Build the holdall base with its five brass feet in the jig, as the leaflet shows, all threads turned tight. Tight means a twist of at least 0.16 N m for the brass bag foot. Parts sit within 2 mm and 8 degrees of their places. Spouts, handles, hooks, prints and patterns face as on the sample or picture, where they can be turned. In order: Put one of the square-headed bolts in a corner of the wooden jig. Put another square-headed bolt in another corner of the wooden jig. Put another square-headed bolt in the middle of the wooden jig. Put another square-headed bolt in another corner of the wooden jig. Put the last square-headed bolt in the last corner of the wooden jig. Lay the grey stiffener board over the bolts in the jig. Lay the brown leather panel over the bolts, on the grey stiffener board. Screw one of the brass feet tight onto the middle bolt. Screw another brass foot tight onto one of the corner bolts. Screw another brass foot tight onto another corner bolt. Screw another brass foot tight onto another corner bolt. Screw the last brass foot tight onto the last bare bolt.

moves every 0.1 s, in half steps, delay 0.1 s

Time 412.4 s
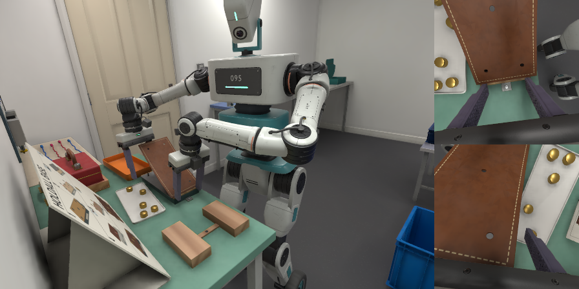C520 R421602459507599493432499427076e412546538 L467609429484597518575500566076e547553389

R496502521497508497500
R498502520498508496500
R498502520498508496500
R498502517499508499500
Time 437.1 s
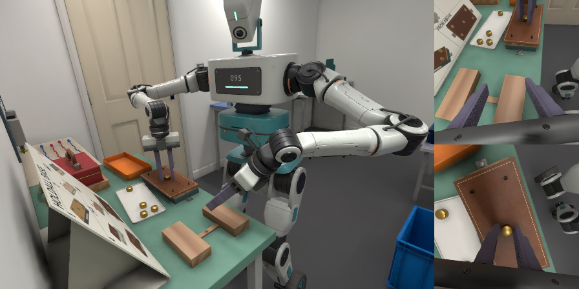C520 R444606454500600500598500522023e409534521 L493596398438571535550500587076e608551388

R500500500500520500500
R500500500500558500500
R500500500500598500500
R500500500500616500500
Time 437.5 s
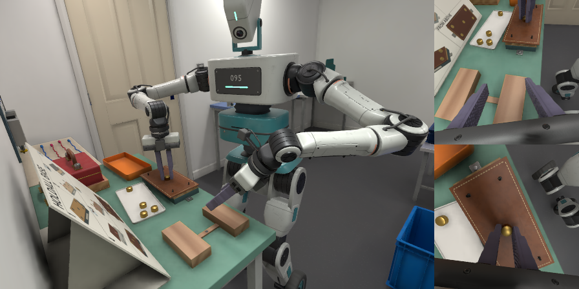C520 R444606454500600500600500501023e409535521 L493596398438571535550500587076e608551388

R500500500499620499500
R501500499499620499500
R501500499499620499500e501502499
R501500499499620499500
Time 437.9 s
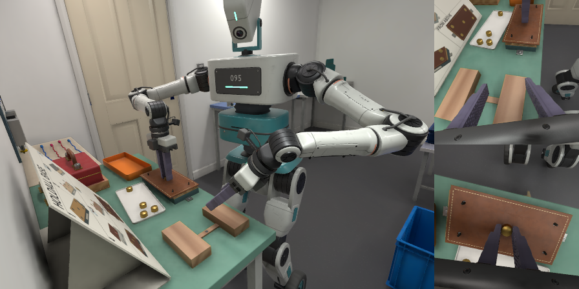C520 R444606454500600500564500423023e410538521 L493596398439571535550500587076e608551388

R501500499499618499500
R501500499499618499500
R503500497499620499500
R503500497499620499500
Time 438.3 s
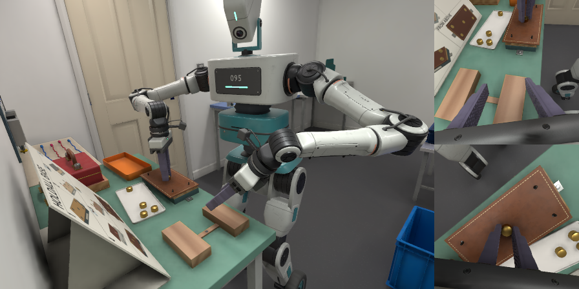C520 R444606454499600500480500402023e410539521 L493596398439571535550500587076e608551388

R503500497499620499500
R501500496499620499500
R501500496497620500500
R501500496497620500500
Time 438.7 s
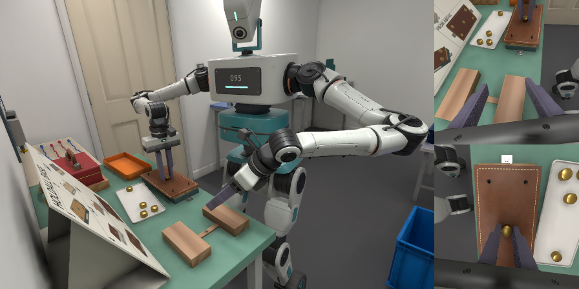C520 R444606455500600501411500455023e411542521 L493596398438571535550500587076e608551388

R501500496497620500500
R500500494497620500500
R500500494497620500500
R498500496497620500500e504510501
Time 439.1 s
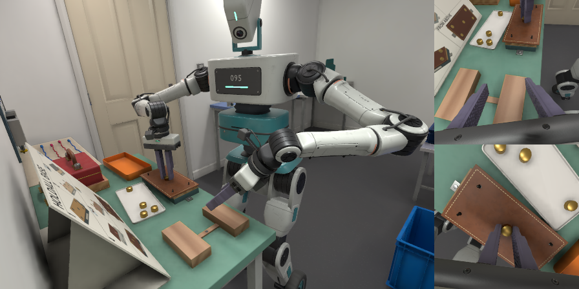C520 R444606455500600500409500541023e412546522 L493596398438571535550500587076e608551388

R498500496499620501500
R498500496499620501500
R497500497499620501500
R497500497497620500500
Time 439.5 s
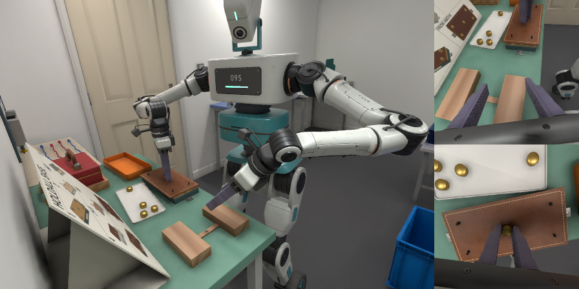C520 R445606454500600500476500597023e413549521 L493596398438571535550500587076e608551388

R497500497500620500500
R497502497500620500500
R499502499500612500500
R497502500499570501500
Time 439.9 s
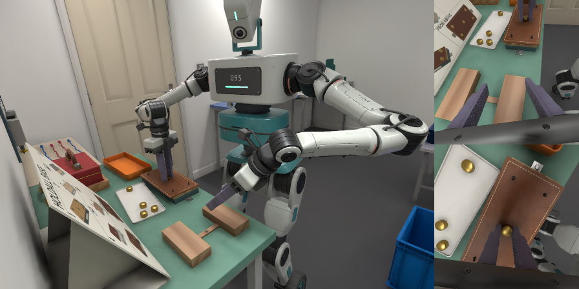C520 R445606454500600500561500579023e415553521 L493596398438571535550500587076e608551388

R497502500500526500500
hold
hold
R500502500499492501510
